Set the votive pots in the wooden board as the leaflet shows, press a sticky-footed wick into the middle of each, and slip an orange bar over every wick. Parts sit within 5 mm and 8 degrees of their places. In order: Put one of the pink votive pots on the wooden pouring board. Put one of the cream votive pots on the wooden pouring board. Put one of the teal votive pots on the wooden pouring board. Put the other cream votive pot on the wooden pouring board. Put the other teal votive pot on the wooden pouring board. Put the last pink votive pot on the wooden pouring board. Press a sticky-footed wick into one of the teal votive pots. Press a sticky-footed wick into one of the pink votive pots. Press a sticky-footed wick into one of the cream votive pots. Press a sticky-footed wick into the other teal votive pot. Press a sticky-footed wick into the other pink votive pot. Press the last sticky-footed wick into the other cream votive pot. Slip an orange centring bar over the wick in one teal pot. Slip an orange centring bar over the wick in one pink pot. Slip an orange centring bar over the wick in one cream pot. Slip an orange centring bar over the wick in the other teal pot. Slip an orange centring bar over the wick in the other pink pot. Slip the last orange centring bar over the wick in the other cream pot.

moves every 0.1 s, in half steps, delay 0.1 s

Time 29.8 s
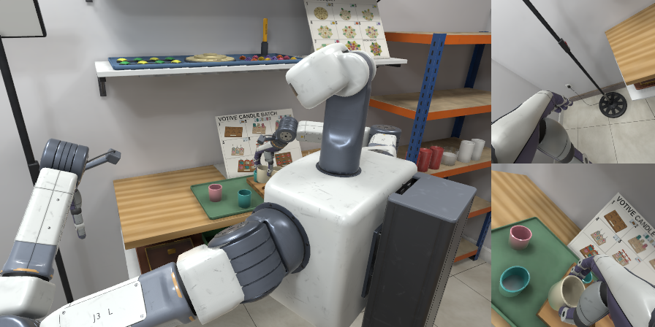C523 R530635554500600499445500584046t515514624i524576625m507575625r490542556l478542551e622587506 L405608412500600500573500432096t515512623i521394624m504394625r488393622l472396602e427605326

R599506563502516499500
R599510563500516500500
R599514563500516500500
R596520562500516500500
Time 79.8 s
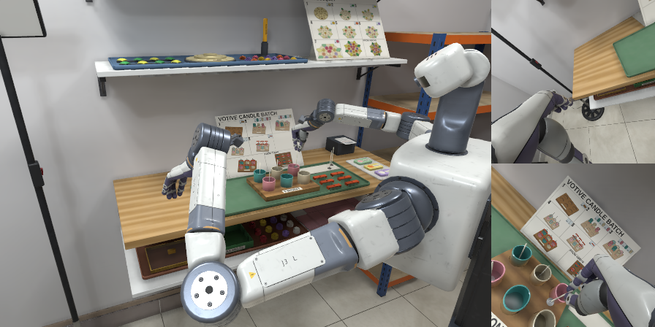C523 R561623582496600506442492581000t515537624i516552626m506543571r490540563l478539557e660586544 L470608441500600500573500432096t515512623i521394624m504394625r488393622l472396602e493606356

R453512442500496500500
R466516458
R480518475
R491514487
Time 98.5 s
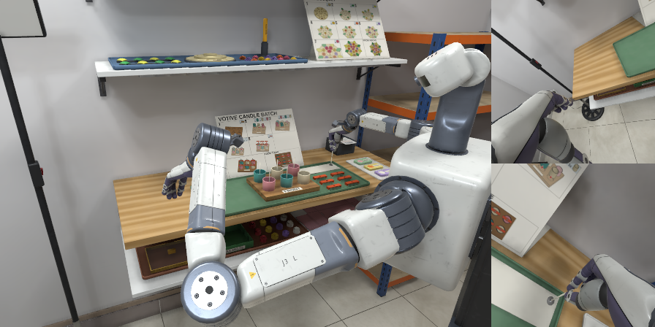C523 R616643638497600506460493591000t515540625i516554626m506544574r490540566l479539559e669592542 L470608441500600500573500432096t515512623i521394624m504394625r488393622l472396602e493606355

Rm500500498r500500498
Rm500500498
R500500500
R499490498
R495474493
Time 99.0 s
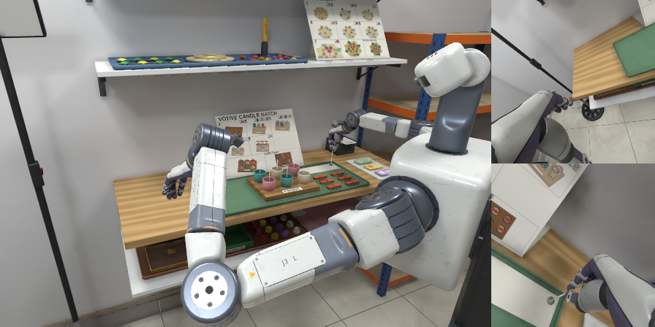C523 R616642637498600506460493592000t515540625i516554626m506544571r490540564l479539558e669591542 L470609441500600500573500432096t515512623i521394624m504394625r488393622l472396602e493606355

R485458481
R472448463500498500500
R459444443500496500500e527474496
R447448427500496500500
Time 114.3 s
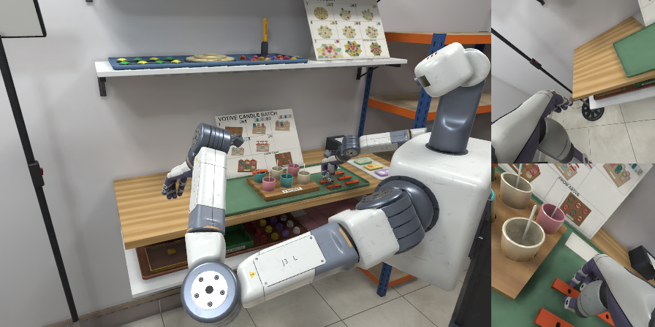C523 R599662588500600499460501591006t515532625i516562626m506544574r490540566l479539560e684592537 L470608441500600500573500432096t515512623i521394624m504394625r488393622l472396602e493606355

R500500500t501507497i501492497m500500498r500500498l500500498
Rm500500497r500500497
Rt501510498i501492498m500500497l500500497
Rt501509498m500500497r500500497
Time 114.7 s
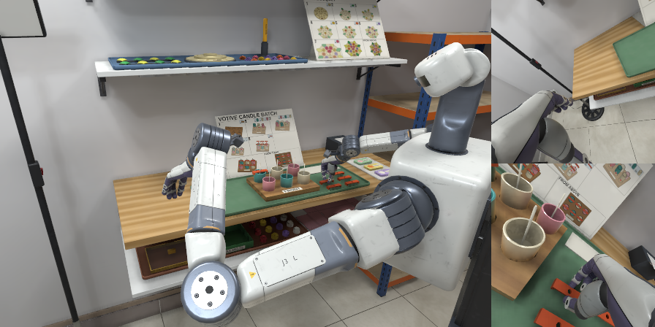C523 R599662588500600500459500591005t515532624i516560625m506544572r491540564l479539558e685592537 L470608441500600500573500432096t515512623i521394624m504394625r488393622l472396602e493606355

Rm500500497r500500497l500500498
R500490500m500500497l500501498
R500474500
R500452500m500500497r499501498l500501498
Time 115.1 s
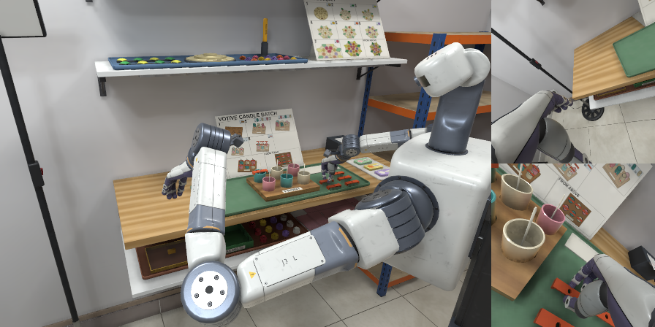C523 R599660588500600500459500591005t515533625i515561626m506544568r491540561l479540555e685591536 L470609441500600500573500432096t515512623i521394624m504394625r488393622l472396602e493606355

R497434499
R487422495
R470412489
R450414481
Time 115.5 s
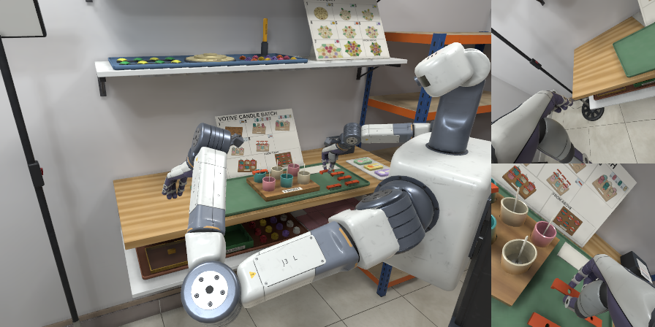C523 R596645587500600500459500591005t515533625i515561626m506544566r490541559l478541554e685588537 L470608441500600500573500432096t515512623i521394624m504394625r488393622l472396602e493606355

R433424473e450484522
R420438468
R413450465
R406460463
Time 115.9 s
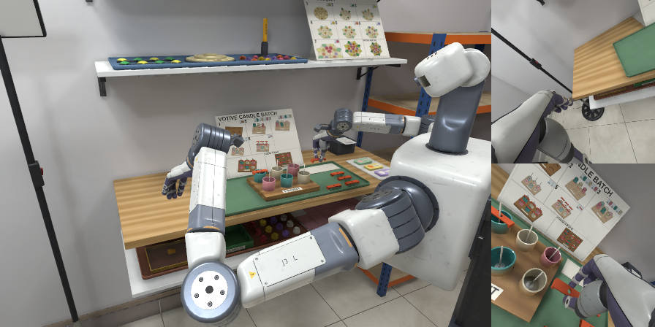C523 R581631581500600500459500591005t515533625i515561626m506544566r490541559l478541554e673586541 L470608441500600499573500432096t515512623i521394624m504394625r488393622l472396602e493606355

R403468462
R402476460
R400482460
R400490460
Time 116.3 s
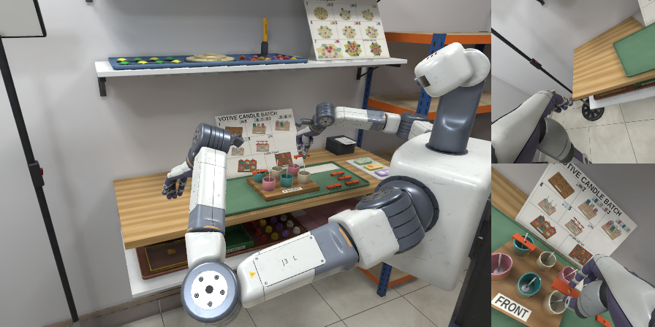C523 R561626573500600500459500591005t515533625i515561626m506544566r490541559l478541554e655586545 L470608441500600499573500432096t515512623i521394624m504394625r488393622l472396602e493606355

R398498458
R402508460
R409518463
R422528468
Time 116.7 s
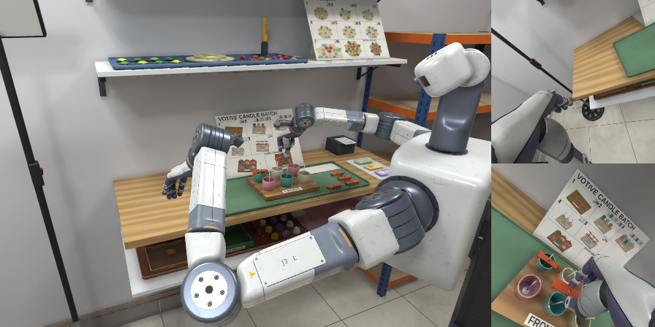C523 R541627565500600500459501591005t515533625i515561626m506544566r490541559l478541554e635586544 L470608441500600499573500432096t515512623i521394624m504394625r488393622l472396602e493606355

R441536475
R463536484
R480532492
R492522496
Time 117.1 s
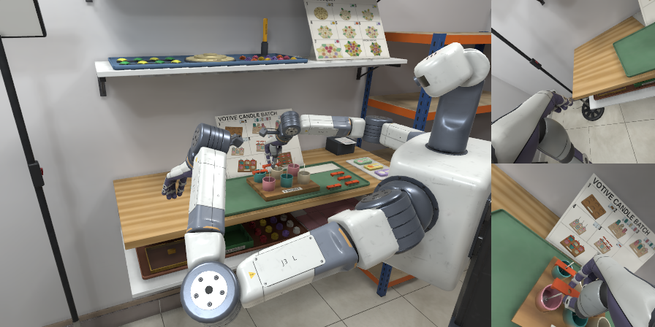C523 R532634562500600500459500591005t515533625i515561626m506544566r490541559l478541554e626589542 L470609441500600499573500432096t515512623i521394624m504394625r488393622l472396602e493606355

hold
hold
hold
R503502501
R503508501501502502500
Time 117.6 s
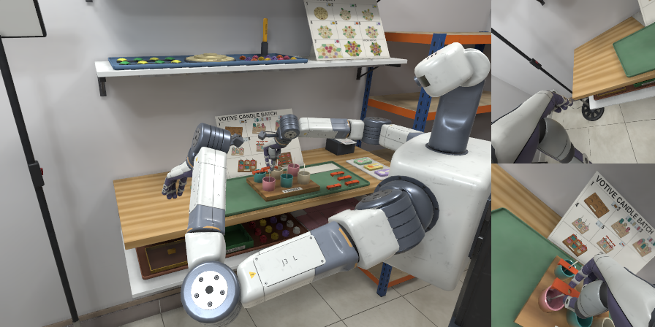C523 R532635561500600500459500591005t515533625i515561626m506544566r490541559l478541554e626590542 L470608441500600500573500432096t515512623i521394624m504394625r488393622l472396602e493606355

R502524499
R500540500
R499548498
R498546501
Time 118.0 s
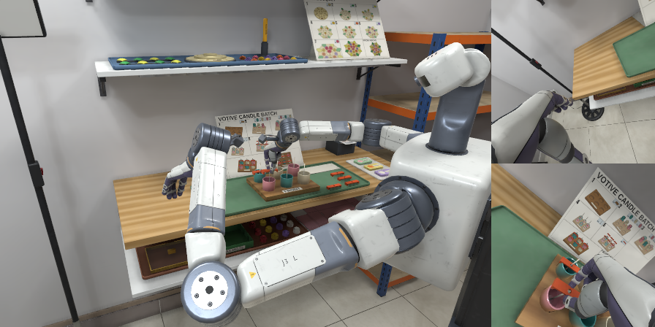C523 R532641561500600500460500592005t515533625i515561626m506544566r490541559l478541554e626593542 L470608441500600500573500432096t515512623i521394624m504394625r488393622l472396602e493606355

R500534500
R500524500
hold
hold
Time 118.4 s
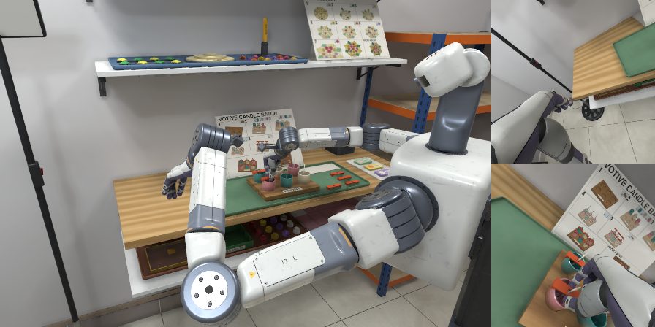C523 R532647561500600500460500592005t515533625i515561626m506544566r490541559l478541554e626595541 L470608441500600500573500432096t515512623i521394624m504394625r488393622l472396602e493606355

hold
Rt500506499i501493498r500501500
Rt500502500i500498500r500501500
Rt500499500i500501500r500499500
Rt500497500i499503500r500499500
